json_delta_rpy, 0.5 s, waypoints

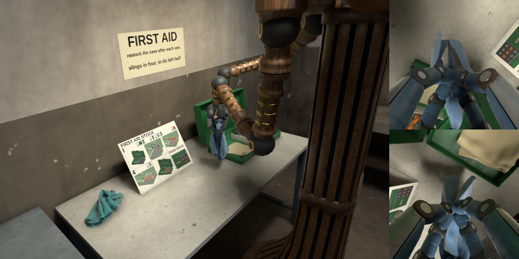R 564 -192 1073, 2 14 -99, -94 35 3, 0, tips 0 -8 179, 10 1 178, 0 11 180, -12 -3 176. L 494 -36 1072, 11 -7 -99, 35 93 -3, 6, tips 0 11 179, 15 1 179, 3 -14 178, -11 -1 179. Base. Camera -231 1122 1678, 56 -73 -40, -81 -59 -5

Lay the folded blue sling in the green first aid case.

{"right": {"position": {"x": 16.5, "y": -178.8, "z": 0.5}, "rotation": {"roll": -1.5, "pitch": -1.0, "yaw": -26.9}, "thumb": {"thumb_x": 0.0, "thumb_y": 23.5, "thumb_z": -16.0}, "index": {"index_x": -32.7, "index_y": -0.7, "index_z": -24.7}, "middle": {"middle_x": -0.2, "middle_y": -35.7, "middle_z": -26.5}, "ring": {"ring_x": 26.8, "ring_y": 2.3, "ring_z": -19.7}}, "left": {"position": {"x": 94.4, "y": -165.2, "z": 0.8}, "rotation": {"roll": 1.7, "pitch": -0.2, "yaw": -26.6}, "grip": 0.00, "thumb": {"thumb_x": 0.0, "thumb_y": -22.8, "thumb_z": -15.2}, "index": {"index_x": -34.7, "index_y": -0.9, "index_z": -24.4}, "middle": {"middle_x": -3.1, "middle_y": 32.0, "middle_z": -22.6}, "ring": {"ring_x": 33.1, "ring_y": 1.1, "ring_z": -24.8}}, "base": {"forward": 0.1, "left": 0.0, "turn_left": 0.0}}
